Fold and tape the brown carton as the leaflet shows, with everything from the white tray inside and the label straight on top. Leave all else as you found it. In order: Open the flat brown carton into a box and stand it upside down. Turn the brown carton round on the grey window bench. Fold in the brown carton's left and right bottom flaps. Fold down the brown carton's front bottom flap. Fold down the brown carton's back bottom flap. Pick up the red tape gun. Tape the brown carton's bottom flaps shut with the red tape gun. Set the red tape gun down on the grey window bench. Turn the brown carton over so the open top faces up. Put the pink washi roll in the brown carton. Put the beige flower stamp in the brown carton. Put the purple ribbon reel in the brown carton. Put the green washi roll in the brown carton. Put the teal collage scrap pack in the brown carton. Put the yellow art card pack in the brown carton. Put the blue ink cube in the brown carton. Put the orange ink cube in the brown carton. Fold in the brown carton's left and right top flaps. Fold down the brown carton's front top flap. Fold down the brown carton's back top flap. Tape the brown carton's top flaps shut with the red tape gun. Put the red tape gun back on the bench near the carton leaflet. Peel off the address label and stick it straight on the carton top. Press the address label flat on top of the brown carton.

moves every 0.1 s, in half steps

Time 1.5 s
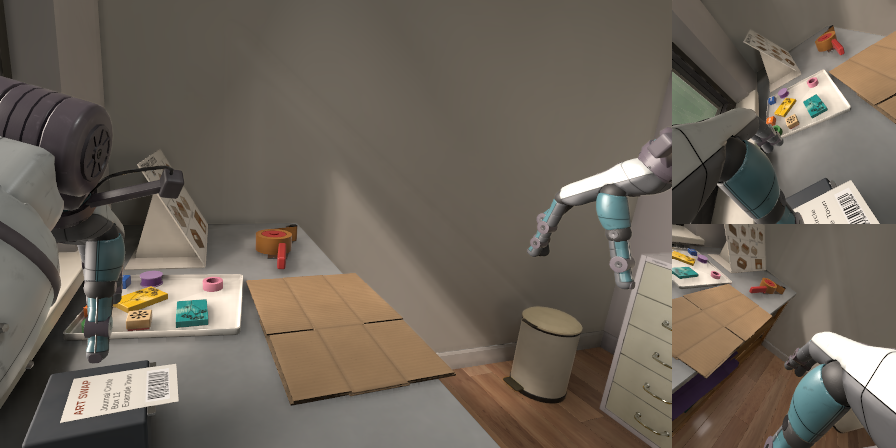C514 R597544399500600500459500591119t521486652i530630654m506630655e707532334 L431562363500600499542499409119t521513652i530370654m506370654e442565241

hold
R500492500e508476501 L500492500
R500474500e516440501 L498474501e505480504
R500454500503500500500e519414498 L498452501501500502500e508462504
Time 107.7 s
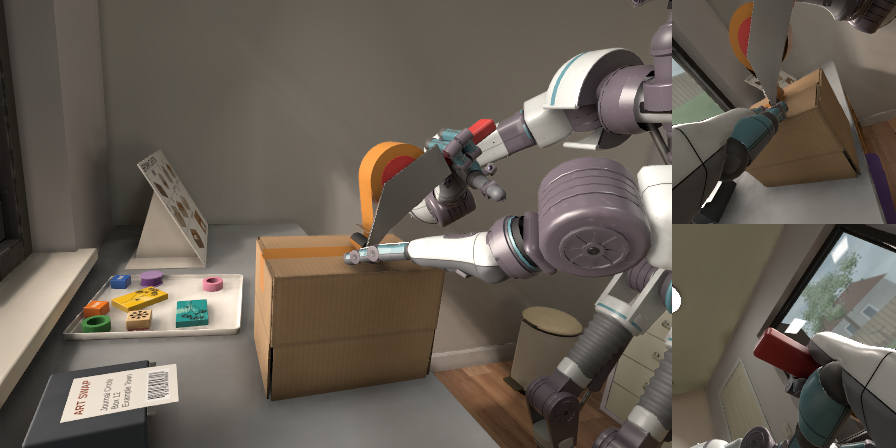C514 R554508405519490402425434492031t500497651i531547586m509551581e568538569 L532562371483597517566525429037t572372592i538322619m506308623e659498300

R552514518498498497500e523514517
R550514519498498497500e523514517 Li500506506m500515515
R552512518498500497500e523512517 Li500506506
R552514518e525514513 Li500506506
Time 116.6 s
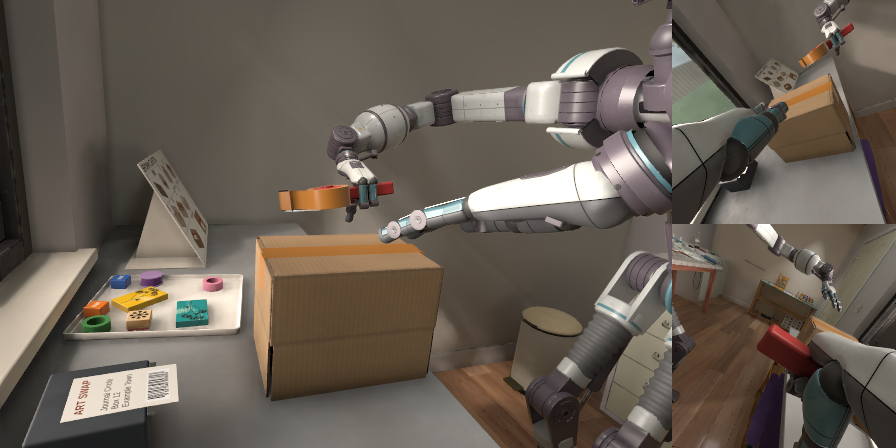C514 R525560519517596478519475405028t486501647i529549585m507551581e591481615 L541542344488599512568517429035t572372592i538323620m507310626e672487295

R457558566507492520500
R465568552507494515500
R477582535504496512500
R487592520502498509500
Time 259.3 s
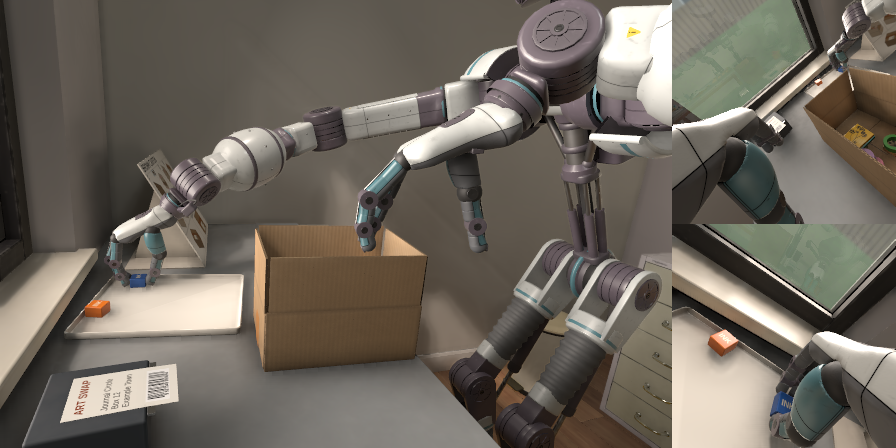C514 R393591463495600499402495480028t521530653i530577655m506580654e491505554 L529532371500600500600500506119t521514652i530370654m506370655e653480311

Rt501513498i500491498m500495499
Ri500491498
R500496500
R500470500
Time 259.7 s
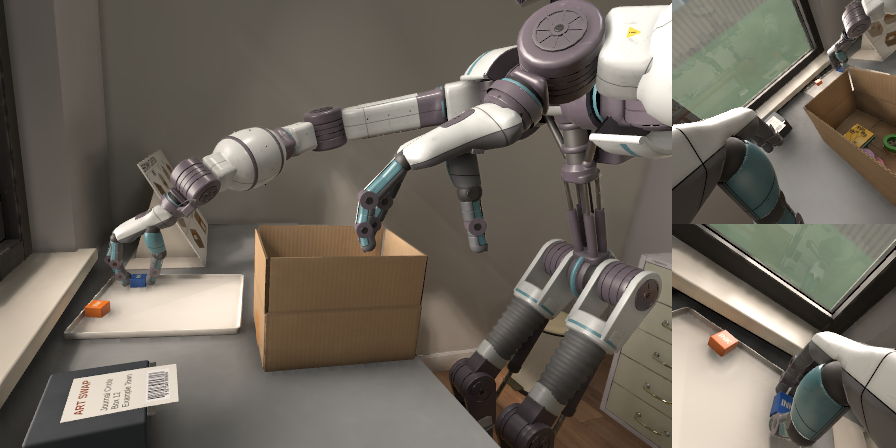C514 R393590463495600499402495480028t521530653i530577655m506579655e491505554 L529532371500600500600500506119t521514652i530370654m506370655e653480311

R502438499
R512416493e495460519
R527414486e494452522
R543416477500500497500
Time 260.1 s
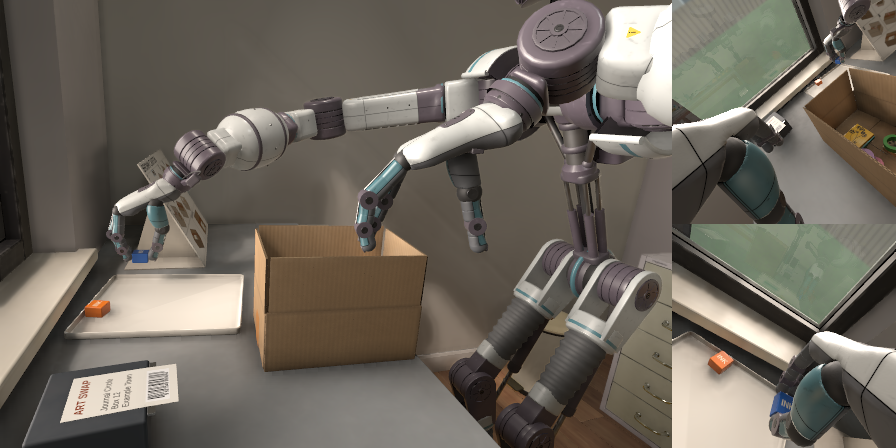C514 R397573461495600499402494480028t521530653i530577655m506579655e491497558 L529532372500600500600500506119t521514652i530370654m506370655e653480311

R558420468
R568422460502498496500
R574426458502498496500
R577428456501498494500e496462501
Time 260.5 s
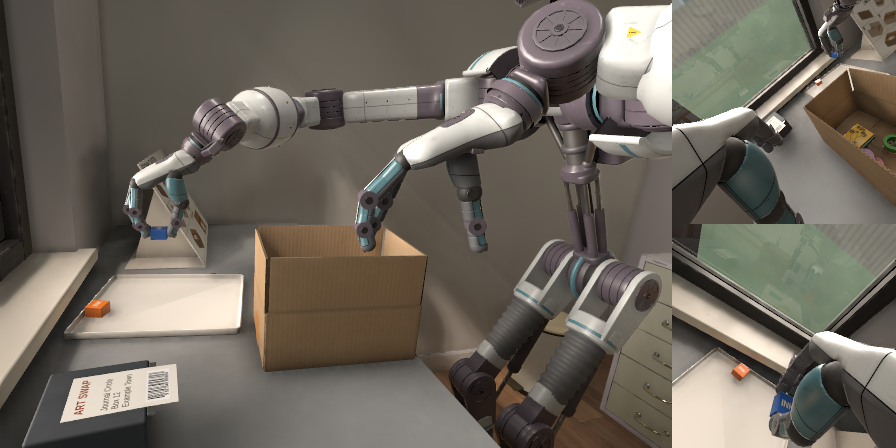C514 R411557453497600499402497479028t521530653i530577655m506579655e490491562 L529532372500600500600500506119t521514652i530370654m506370655e653480311

R577428456501498494500e494460495
R579428455502498493500e494462489
R580432453e493468485
R581440451e493472480
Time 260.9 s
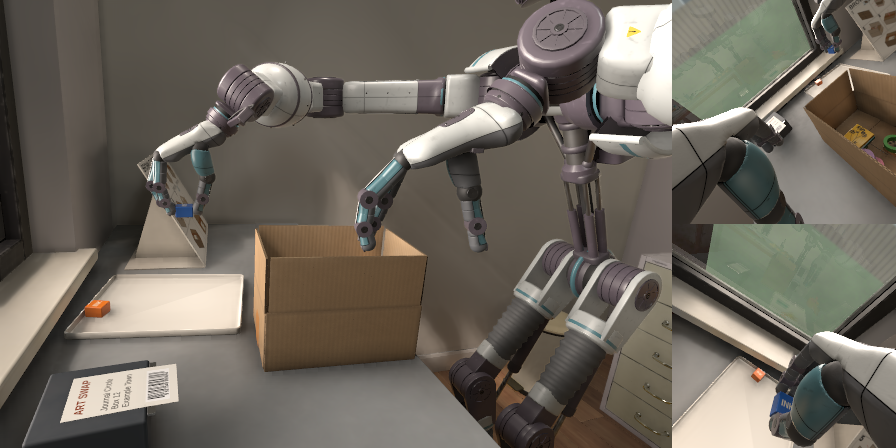C514 R428542444499600500403499478028t521530653i530577655m506579655e489483560 L529532372500600500600500506119t521514652i530370654m506370655e653480311

R586458451501498494500e493480478
R591472448e492486470
R594484445e491490462
R600498443502500496500e490498455
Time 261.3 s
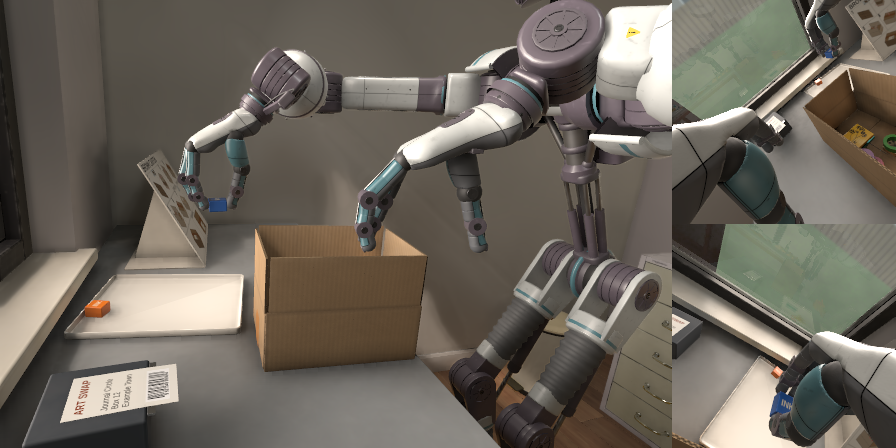C514 R448537433501600500403501477028t521530653i530577655m506579655e488480555 L529532372500600500600500506119t521514652i530370654m506370655e653480311

R600498443502498496500e491500452
R599498442e491500446
R600502443t502513497m500496498e492502443
R600500443500500497500e492502438
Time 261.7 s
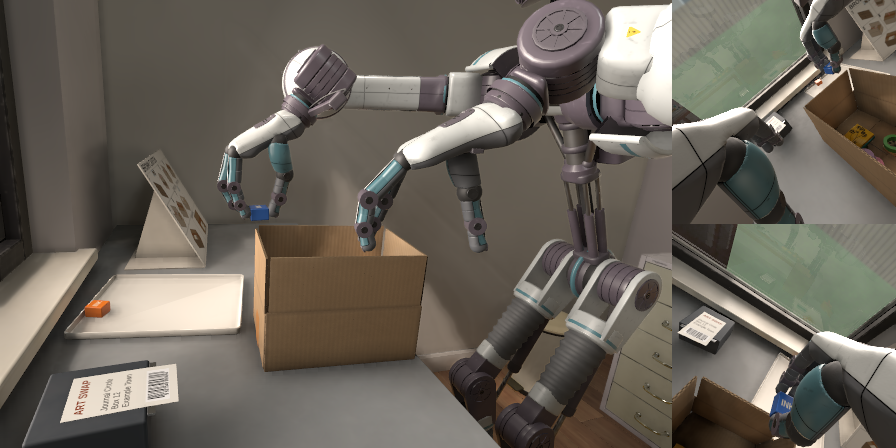C514 R469537421502600500403502476027t522530653i530577655m506579655e486480544 L529532372500600500600500506119t521514652i530370654m506370655e653480311

R599502444e493504432
R593506447502498496500e496506432
R586514451e499510433
R571534461e500520447
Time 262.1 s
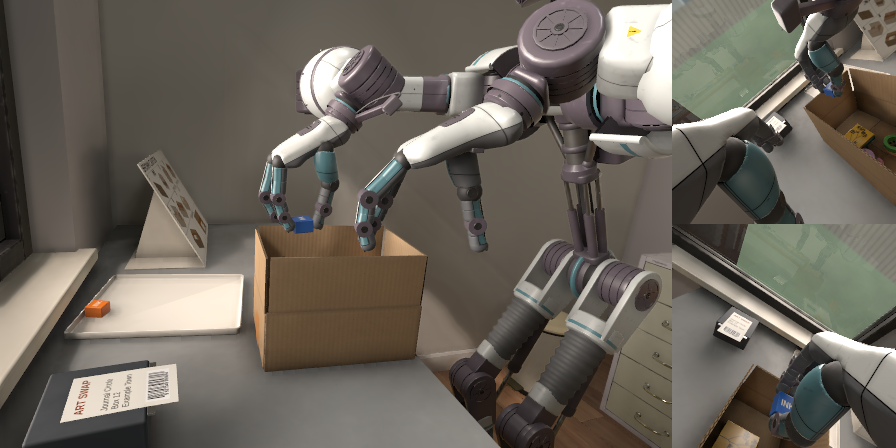C514 R488539411504600501403504475027t522530653i530577655m506579654e485481530 L529532371500600500600500506119t521514652i530370654m506370655e653480311

R551558471500500497500e502534460
R528580484e505546476
R512598493e505554491
R504612499e508560497
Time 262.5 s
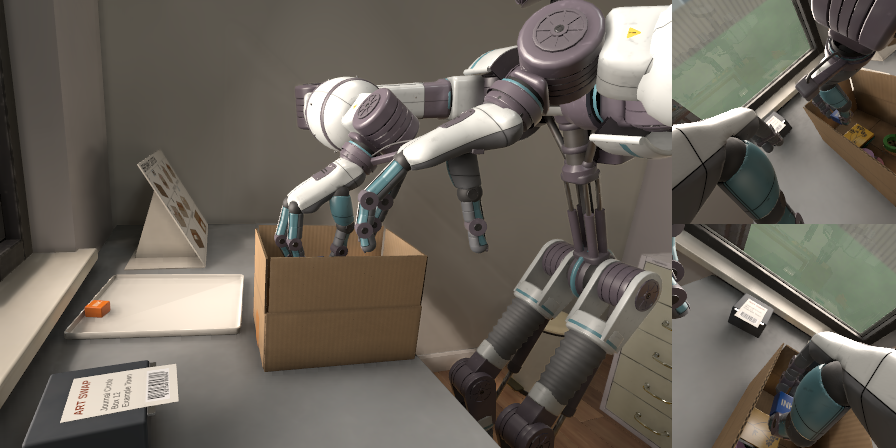C514 R494554408505600502403505476027t522530653i530577655m506579654e486490524 L529532371500600500600500506119t521514652i530370654m506370655e653480311

R500608500e510558500
R500596500e510552500
R500586500e508546501
R500568500498498501500e507536500
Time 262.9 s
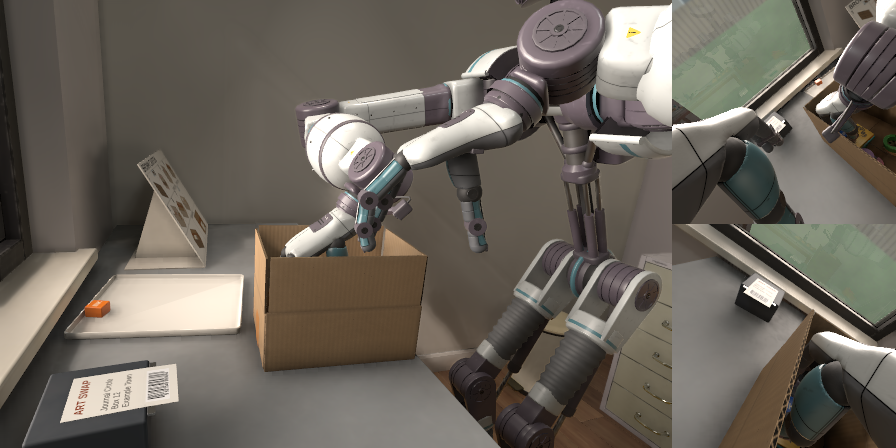C514 R494577408505600502403506476027t522530653i530577655m506579654e488501523 L529532371500600500600500506119t521514652i530370654m506370655e653480311

R500552500e506528501
R500528500
R501510502
hold
